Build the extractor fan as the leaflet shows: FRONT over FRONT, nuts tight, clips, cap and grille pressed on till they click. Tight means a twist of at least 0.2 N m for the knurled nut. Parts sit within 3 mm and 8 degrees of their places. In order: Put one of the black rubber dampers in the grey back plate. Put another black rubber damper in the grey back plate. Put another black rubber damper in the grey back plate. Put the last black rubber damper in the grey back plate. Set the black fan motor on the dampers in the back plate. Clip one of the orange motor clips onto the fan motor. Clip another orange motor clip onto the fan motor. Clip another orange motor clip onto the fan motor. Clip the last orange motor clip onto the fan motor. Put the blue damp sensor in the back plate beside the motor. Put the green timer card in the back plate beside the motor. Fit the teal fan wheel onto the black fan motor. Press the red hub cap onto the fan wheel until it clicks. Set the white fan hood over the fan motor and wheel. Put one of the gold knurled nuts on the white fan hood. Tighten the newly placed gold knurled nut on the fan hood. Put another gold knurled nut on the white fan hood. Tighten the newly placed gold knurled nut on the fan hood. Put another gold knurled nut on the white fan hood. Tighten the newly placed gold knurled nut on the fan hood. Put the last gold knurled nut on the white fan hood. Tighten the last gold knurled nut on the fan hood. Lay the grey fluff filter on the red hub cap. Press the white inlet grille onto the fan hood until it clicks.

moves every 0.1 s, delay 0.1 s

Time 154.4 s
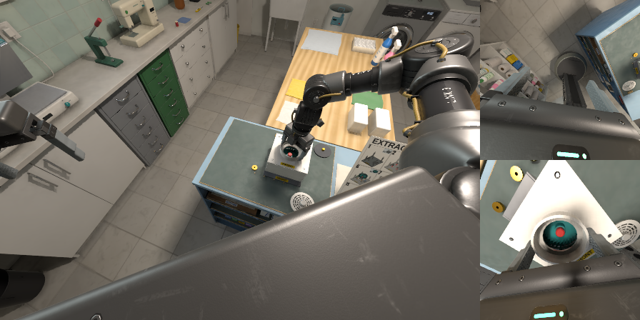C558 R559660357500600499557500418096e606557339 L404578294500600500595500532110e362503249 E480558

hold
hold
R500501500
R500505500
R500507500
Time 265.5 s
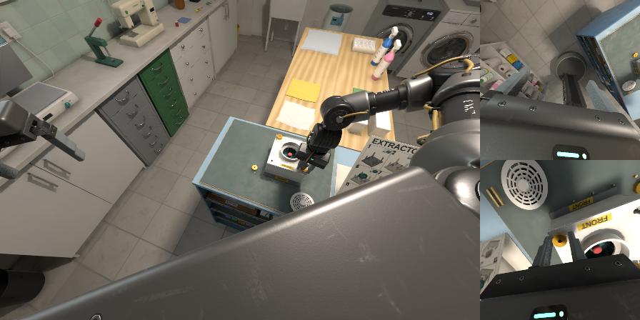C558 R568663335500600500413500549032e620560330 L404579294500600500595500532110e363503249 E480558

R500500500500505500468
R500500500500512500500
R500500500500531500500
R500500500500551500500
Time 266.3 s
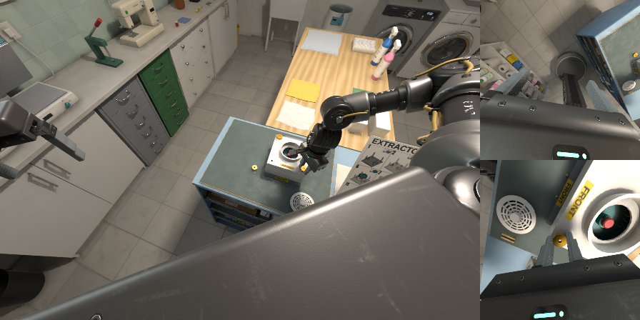C558 R568663335500600500474500596025e620561330 L404579294500600500595500532110e363503249 E480558

R500500500500568500500
R500500500500568500500e500501500
R500500500500569500500
R500500500500568500500
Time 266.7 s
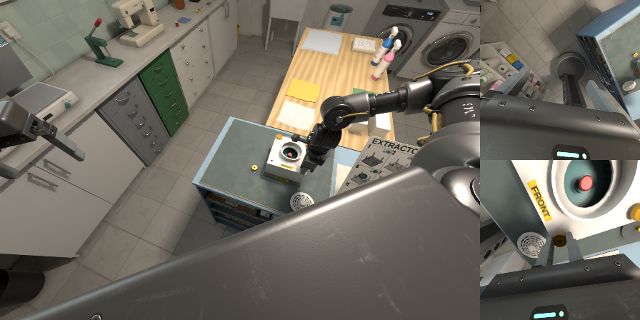C558 R568663335500600500558500581025e620562329 L404579294500600500595500532110e363503249 E480558

R499500500500569500500
R499500500500568500500e500499501
R500500500500568500500
R500500500500568500500
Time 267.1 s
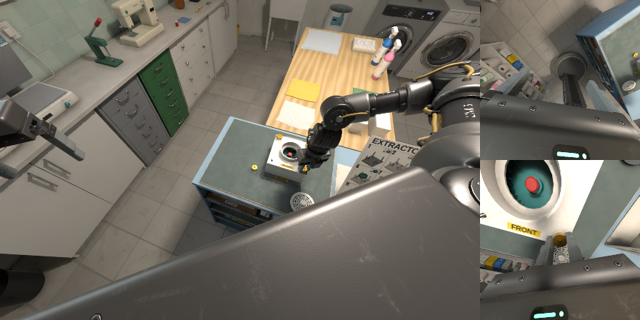C558 R568662335500600500600500506025e620563329 L404578294500600500595500532110e362503249 E480558

R500500500500568500500
R500500500500568500500
R500500500500568500500e500500500
R499500500500568500500
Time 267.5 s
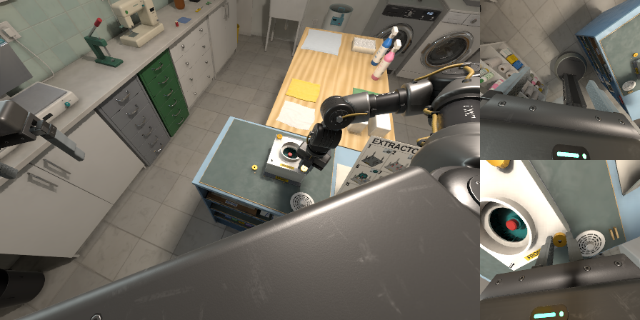C558 R568663335500600500568500426025e621563328 L404578294500600500595500532110e363503249 E480558

R499500500500568500500
R499500500500569500500
R499500500500568500500e502502499
R499500500500569500500
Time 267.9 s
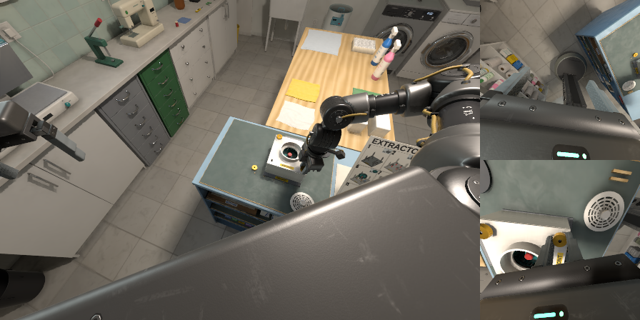C558 R568663335500600500487500401025e621564328 L404579294500600500595500532110e362503249 E480558

R500500500500568500500
R500500500500569500500e502500499
R500500500500568500500
R499500500500564500500
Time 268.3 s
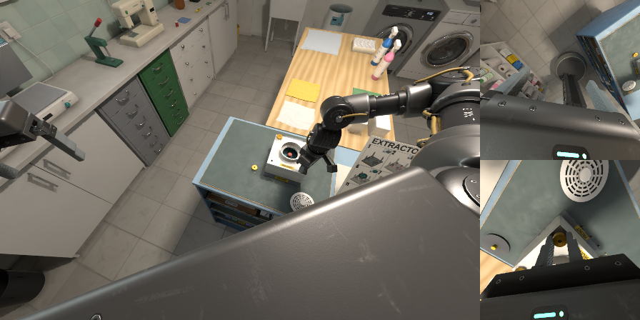C558 R568663335500600500415500448025e621565328 L404579294500600500595500532110e363503249 E480558

R499500500500543500500
hold
R500500500500505500500
hold
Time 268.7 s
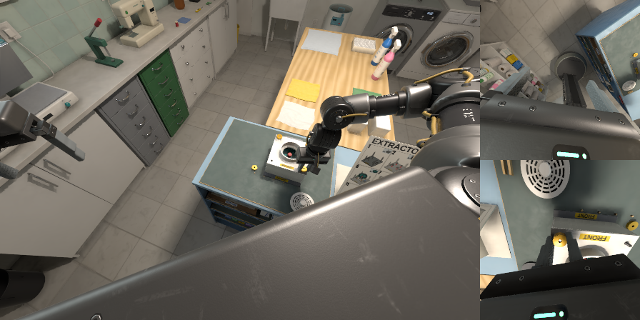C558 R568663335500600500400500506025e621566327 L404578294500600500595500532110e362503249 E480558

hold
R500500500500496500514
R500500500500489500508
R499500500500469500500e499497502
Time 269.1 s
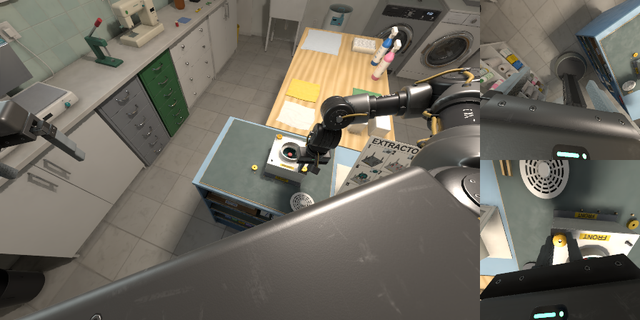C558 R568663335500600500400500505025e622566327 L404579294500600500595500532110e363503249 E480558

R500500500500449500500
R500499500500435500500
R500500499500432500500
R500500499500432500500e500498501
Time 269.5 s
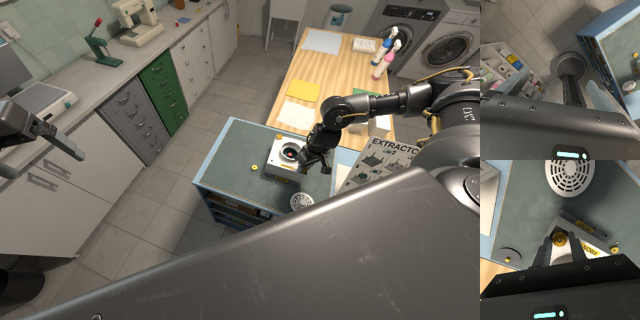C558 R568663335500600500412500452033e622565328 L404579294500600500595500532110e363503249 E480558

R500500500500432500500
R500499500501431500500e498495502
R500500500501432500500
R500500500500431500500
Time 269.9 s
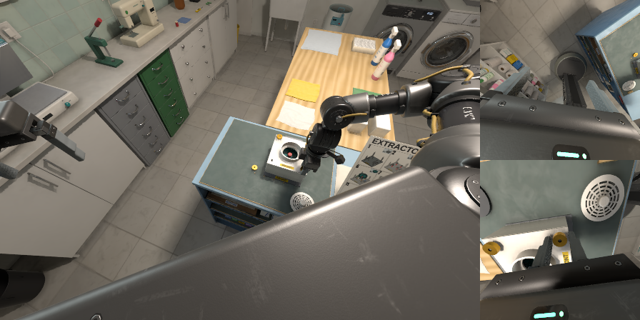C558 R568663335500600500482500402033e621564328 L404579294500600500595500532110e362503249 E480558

R500500500500432500500
R500500500500432500500e499496502
R500500500500432500500
R500500500500432500500
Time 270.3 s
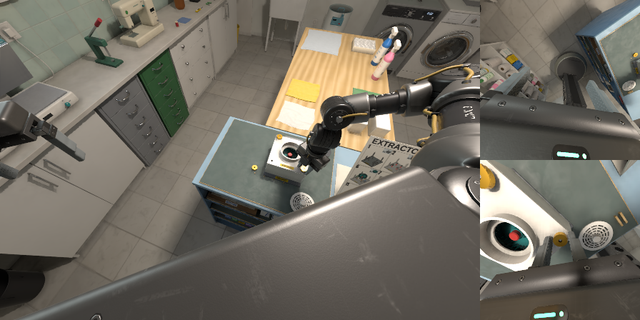C558 R568663335500600500565500424033e621563328 L404579294500600500595500532110e363503249 E480558

R500499500500432500500
R500500499500432500500
R500500500500432500500e500498501
R500500500500432500500
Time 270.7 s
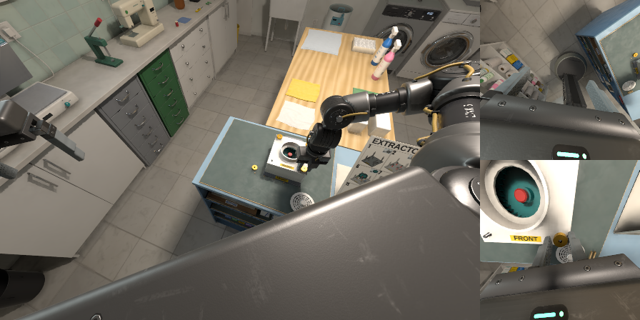C558 R568663335500600500600500502033e621563329 L404578294500600500595500532110e363503249 E480558

R500500500501432500500e500494502
R500500500500432500500
R500500500500432500500
R500499500500432500500
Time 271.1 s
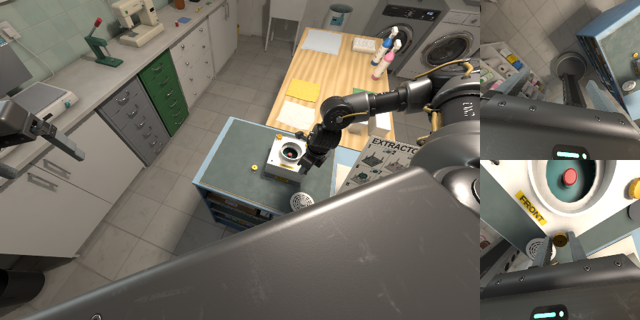C558 R568663335500600500562500578033e620561329 L404578294500600500595500532110e363503249 E480558

R500500499500432500500
R500500499500432500500e500497501
R500500499500432500500
R500499500500432500500
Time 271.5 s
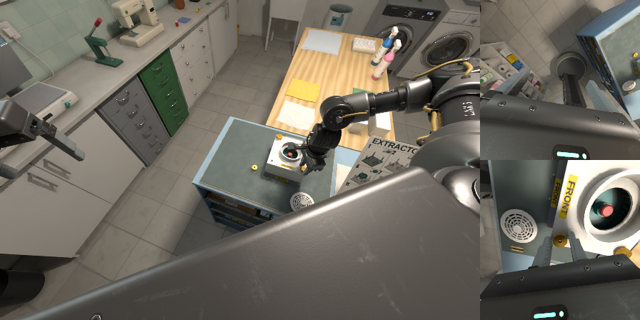C558 R568663335500600500478500598033e620561330 L404578294500600500595500532110e363503249 E480558

R500500500500436500500e500497501
R500500500500457500500
hold
R500500500500495500500
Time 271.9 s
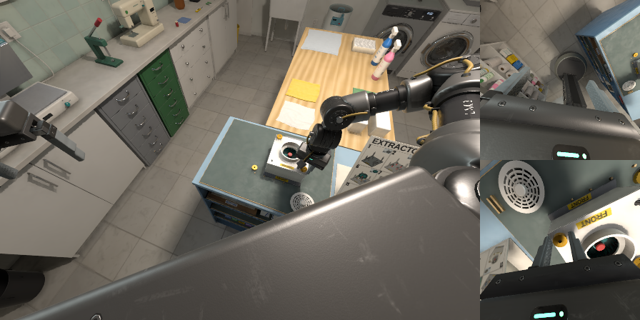C558 R568663335500600500416500554033e620560330 L404578294500600500595500532110e363503249 E480558

hold
hold
hold
R500500500500504500468
R500500500500511500500
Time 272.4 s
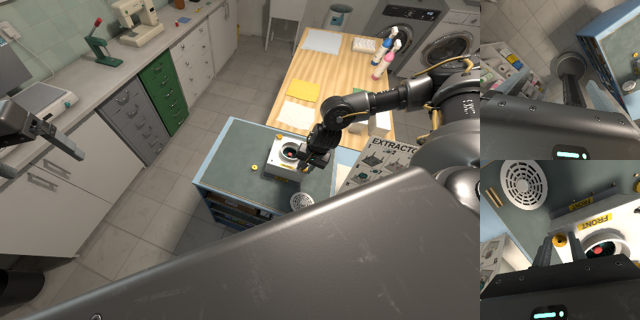C558 R568663335500600500413500550033e620560330 L404578294500600500595500532110e363503249 E480558

R500500500500529500500
R500499500500546500500
R500499500500557500500e501499500
R500499500500561500500
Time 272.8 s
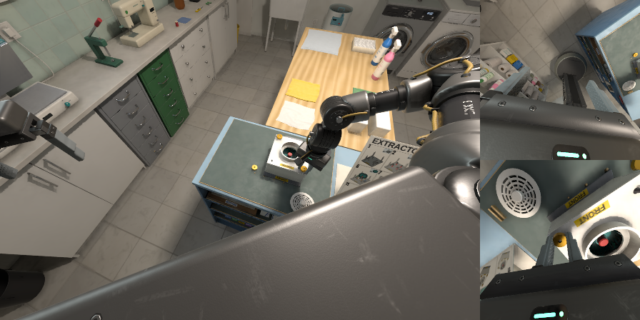C558 R568663335500600500433500575024e620561330 L404578294500600500595500532110e363503249 E480558

R500499500500560500500
R500499500500561501500
R500499500500561501500
R500499500500561500500e501499500
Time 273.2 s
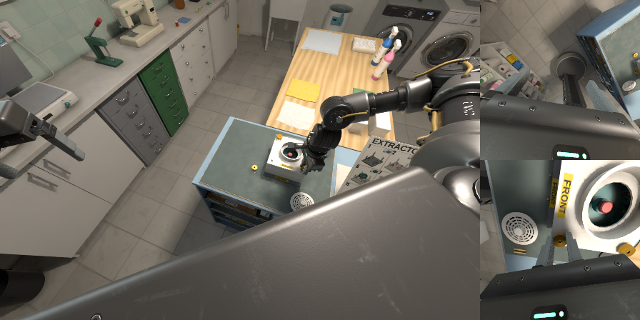C558 R568663335500600500506500600023e620561329 L404578294500600500595500532110e363503249 E480558

R500499500500561500500
R500499500500560500500
R500499500500561500500
R500499500500561500500
